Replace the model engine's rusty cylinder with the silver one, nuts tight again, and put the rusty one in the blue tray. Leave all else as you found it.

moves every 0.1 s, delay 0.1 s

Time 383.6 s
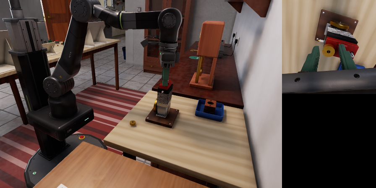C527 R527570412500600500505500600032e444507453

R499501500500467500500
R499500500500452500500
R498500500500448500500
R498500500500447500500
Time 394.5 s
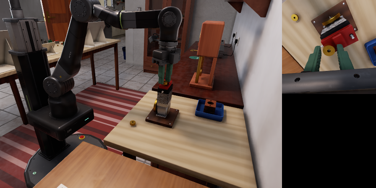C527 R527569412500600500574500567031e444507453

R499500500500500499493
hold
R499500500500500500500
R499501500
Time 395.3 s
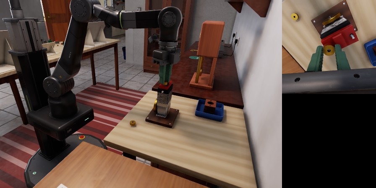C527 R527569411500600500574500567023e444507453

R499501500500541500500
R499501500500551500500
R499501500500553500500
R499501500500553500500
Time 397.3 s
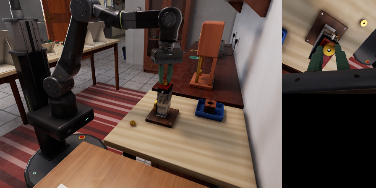C527 R527569411500600500401500486023e444506453

R498501501500553500500
R499501501500553500500
R499501501500554500500
R499501501500553499500
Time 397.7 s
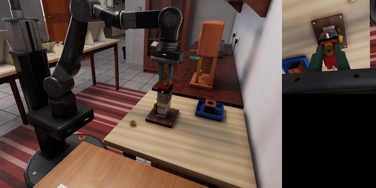C527 R527569411500600500420500560023e444507453

R499501501500553499500
R499501501500553499500
R499501501500550500500
R499501501500531500500
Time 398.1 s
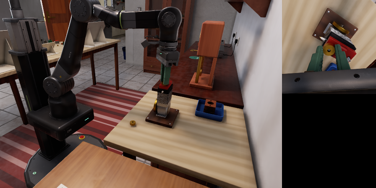C527 R527569411500600500486500599023e444506453

R499501501500512500500
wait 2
R499501501500499500515
R499501501500499500508
hold
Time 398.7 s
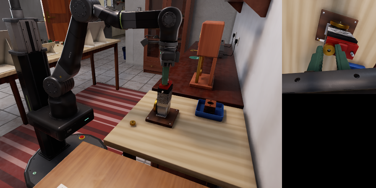C527 R527569411500600500505500600023e444507453

hold
hold
hold
R499500500500496500500
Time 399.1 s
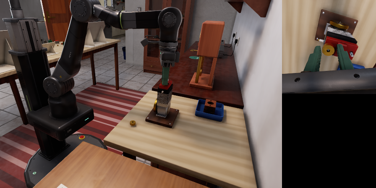C527 R527569412500600500504500600031e444507453

R499500500500478500500
R499501500500459500500
R499501500500449500500
R499500500500447500500
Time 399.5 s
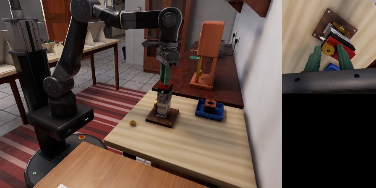C527 R527570412500600500464500593031e444507453

R498500500500447500500
R498500500500447500500
R499500500500447500500
R499501500500447500500
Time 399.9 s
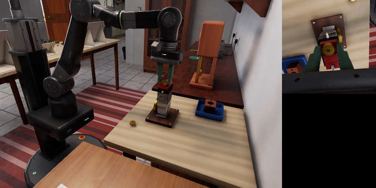C527 R526569412500600499409500541031e443506453

R499501500500447500500
R499500500500447500500
R499500500500447500500
R499501500500447500500
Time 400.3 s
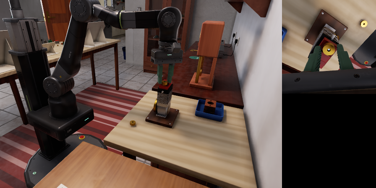C527 R527569411500600500407500464031e443506453

R499501500500447501500
R499500500500447501500
R499500501500447500500
R499501501500447500500
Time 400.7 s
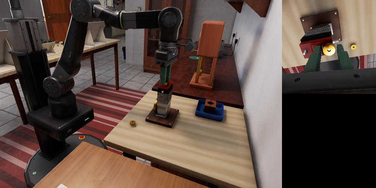C527 R527569411500600500459500409031e444507453

R499501500500447500500
R499501500500447500500
R498500500500447500500
R499500500500447500500
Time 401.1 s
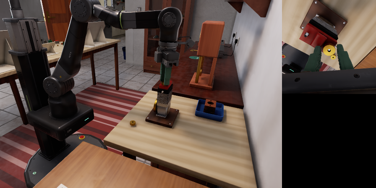C527 R527569411500600500536500407031e444507453

R499500500500447500500
R499501500500447500500
R499500500500447500500
R499500500500447500500
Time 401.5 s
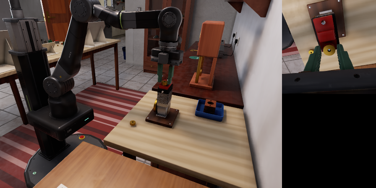C527 R527569411500600500591500459031e444507452

R499501500500447500500
R499501501500447499500
R499501501500447499500
R498500500500450500500
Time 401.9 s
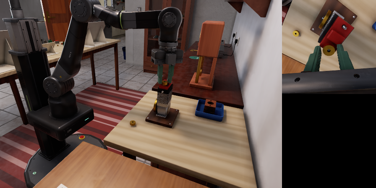C527 R527569412500600500593500536031e444507453

R499500500500469500500
R499500500500489500500
hold
R499501500500500500493
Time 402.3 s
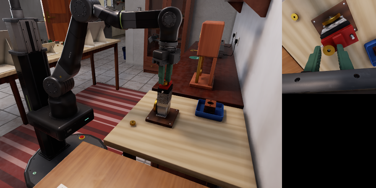C527 R527569412500600500574500568031e444507453

hold
hold
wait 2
R499500500500500500493
hold
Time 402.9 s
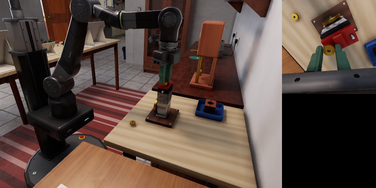C527 R527569411500600500574500568024e444507452

R499500500500500499493
R499500500500504499500
R499500500500522500500
R499500500500541500500
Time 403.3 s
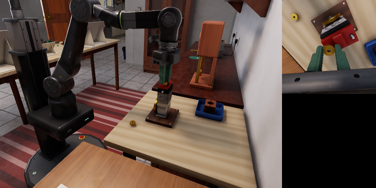C527 R527569411500600500575500566023e444507453

R499500500500551500500
R499500500500553500500
R499500500500553500500
R499500500500553500500
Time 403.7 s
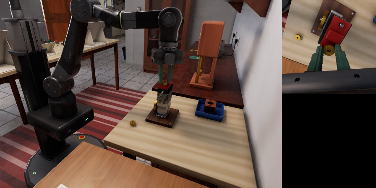C527 R527569411500600500600500504023e444507452

R498500500500553500500
R498500500500553500500
R498500500500553500500
R498500500500553500500
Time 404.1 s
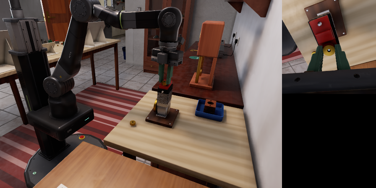C527 R527569411500600500574500432023e444507453

R498500500500553500500
R498500501500553500500
R498500501500553500500
R498500501500553500500
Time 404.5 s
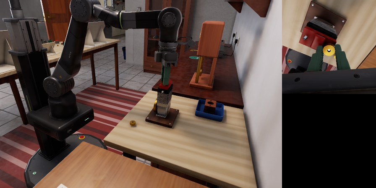C527 R527569411500600500504500400023e444506453

R498500501500553500500
R498500501500553500500
R498500501500553500500
R498500501501553500500
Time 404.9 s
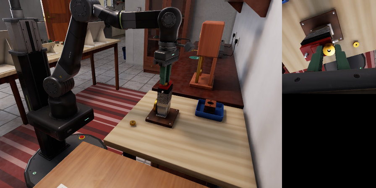C527 R527569411500600499432500426023e443506453

R498500501501553500500
R498500501500553500500
R498500501500553500500
R499500501500553500500
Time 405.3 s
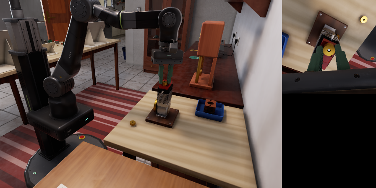C527 R527570411500600499400500496023e444506453

R499500501501553499500
R499500501500553499500
R499500501500554500500
R499500501500553500500
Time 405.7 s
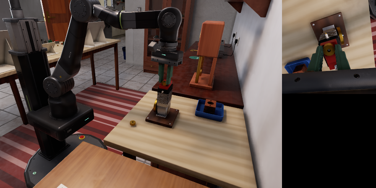C527 R527570411500600500426500568023e444506453

R499500501500553499500
R499500501500550499500
R499500501500532500500
hold
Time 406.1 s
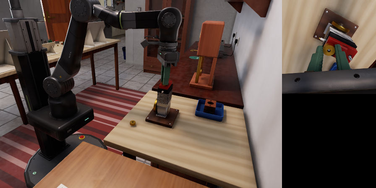C527 R527570411500600500494500600023e444506453

hold
hold
R499500501500500500514
R499500501500500500508
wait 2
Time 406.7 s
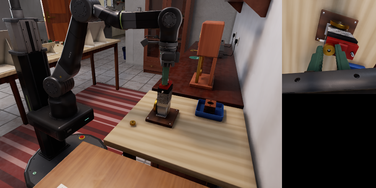C527 R527570411500600500505500600023e444507453

hold
hold
R499501499500488500500
R499501500500467500500
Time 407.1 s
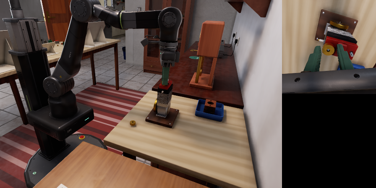C527 R527569412500600500503500600031e444507453

R499501500500452500500
R499500500500448500500
R498500500500447500500
R498501500500447500500
